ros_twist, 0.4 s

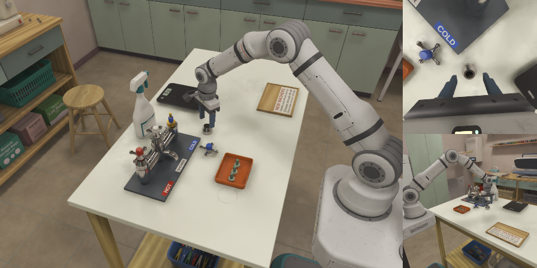R 643 -241 62, 0 0 -100, 81 -58 1, 61. Base. Camera 279 728 900, 28 -70 -66, -93 -36 -1

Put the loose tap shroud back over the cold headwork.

twist: {linear: {x: -0.002, y: 0.001, z: -0.020}, angular: {x: 0.00, y: 0.00, z: -0.02}}
gripper: {position: 0.061}
cmd_vel: {linear: {x: 0.000, y: 0.000}, angular: {z: 0.000}}
